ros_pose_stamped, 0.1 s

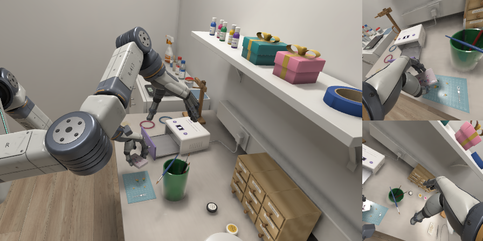R 526 -26 359, 0 0 -100, 100 0 0, 96, tips 15 -12 123, 21 106 124, 4 106 125, -13 107 122, -28 104 102. L 456 135 89, 15 -18 -97, -79 -61 -1, 42, tips 14 -19 124, 24 -76 125, 7 -76 125, -10 -42 56, -22 -42 51. Camera 352 -606 689, 29 82 -49, 96 -28 10
right_pose: {position: {x: 0.5256, y: -0.0256, z: 0.3589}, orientation: {x: -0.707, y: -0.707, z: -0.001, w: 0.001}}
right_gripper: {position: 0.0960}
right_thumb: {thumb_x: 0.0149, thumb_y: -0.0120, thumb_z: 0.1231}
right_index: {index_x: 0.0211, index_y: 0.1056, index_z: 0.1242}
right_middle: {middle_x: 0.0039, middle_y: 0.1063, middle_z: 0.1253}
right_ring: {ring_x: -0.0126, ring_y: 0.1067, ring_z: 0.1216}
right_little: {little_x: -0.0282, little_y: 0.1043, little_z: 0.1022}
left_pose: {position: {x: 0.4558, y: 0.1354, z: 0.0891}, orientation: {x: 0.890, y: -0.440, z: 0.107, w: 0.050}}
left_gripper: {position: 0.0421}
left_thumb: {thumb_x: 0.0145, thumb_y: -0.0187, thumb_z: 0.1244}
left_index: {index_x: 0.0241, index_y: -0.0755, index_z: 0.1254}
left_middle: {middle_x: 0.0068, middle_y: -0.0762, middle_z: 0.1251}
left_ring: {ring_x: -0.0104, ring_y: -0.0422, ring_z: 0.0561}
left_little: {little_x: -0.0222, little_y: -0.0424, little_z: 0.0509}

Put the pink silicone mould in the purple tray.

right_pose: {position: {x: 0.5256, y: -0.0256, z: 0.3589}, orientation: {x: -0.707, y: -0.707, z: 0.000, w: 0.001}}
left_pose: {position: {x: 0.4711, y: 0.1771, z: 0.0971}, orientation: {x: 0.903, y: -0.413, z: 0.108, w: 0.045}}
left_gripper: {position: 0.0277}
left_thumb: {thumb_x: 0.0158, thumb_y: -0.0315, thumb_z: 0.1223}
left_index: {index_x: 0.0225, index_y: -0.0674, index_z: 0.1241}
left_middle: {middle_x: 0.0064, middle_y: -0.0707, middle_z: 0.1239}
left_ring: {ring_x: -0.0102, ring_y: -0.0421, ring_z: 0.0564}
left_little: {little_x: -0.0218, little_y: -0.0424, little_z: 0.0507}
